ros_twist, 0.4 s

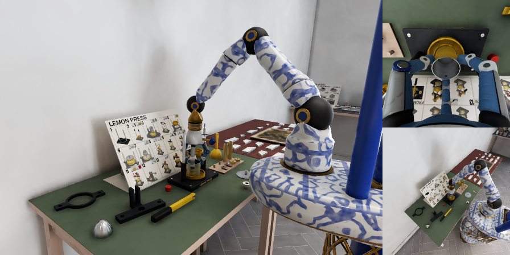R 489 -81 79, 1 -1 -100, 70 71 0, 52, tips 0 -34 146, 29 17 146, -30 17 146. Base. Camera 96 870 493, 38 -89 -24, -92 -40 2

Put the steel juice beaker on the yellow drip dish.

twist: {linear: {x: -0.002, y: -0.001, z: 0.055}, angular: {x: 0.00, y: 0.00, z: 0.00}}
gripper: {position: 0.062}
thumb: {thumb_x: 0.000, thumb_y: -0.016, thumb_z: 0.001}
index: {index_x: 0.014, index_y: 0.010, index_z: 0.001}
middle: {middle_x: -0.012, middle_y: 0.010, middle_z: 0.001}
cmd_vel: {linear: {x: 0.000, y: 0.000}, angular: {z: 0.000}}
